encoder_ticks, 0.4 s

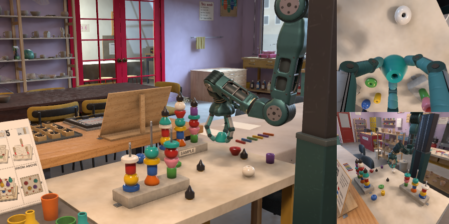R joints -26 1 116 -42 -106 -113, 377 67 153, 0 -1 -100, -55 83 -1, 45, tips 0 -28 151, 28 16 152, -27 16 152. Torso joints 783. Base. Camera -886 930 549, 88 -44 -19, -45 -89 -1
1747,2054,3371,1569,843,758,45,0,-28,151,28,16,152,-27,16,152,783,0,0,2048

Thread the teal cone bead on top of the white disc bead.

1642,2200,3298,1558,785,712,31,0,1,136,-11,-6,127,9,-6,127,784,0,0,2048
